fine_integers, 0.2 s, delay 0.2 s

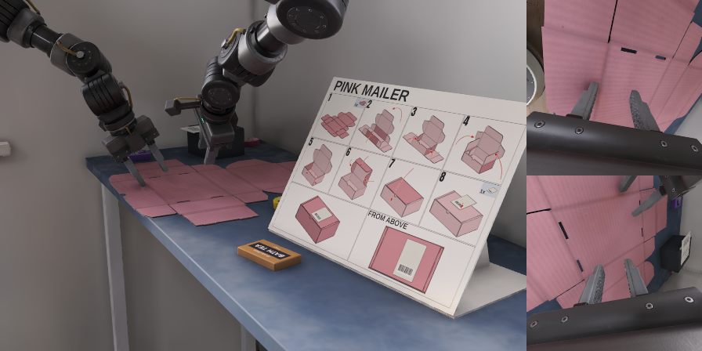R 501 -130 99, 40 51 -76, 41 65 64, 32. L 506 29 29, 39 -24 -89, 76 -47 46, 49. Base. Camera -574 -956 406, 81 52 -26, 54 -84 -1
50128,-13044,9874,7873,26228,9335,3181,50591,2854,2867,23667,13195,3154,4873,0,0,0

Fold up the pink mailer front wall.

52033,-10128,7060,7824,26213,9263,0,47905,4373,3713,23748,13165,3166,6211,-8,0,-4
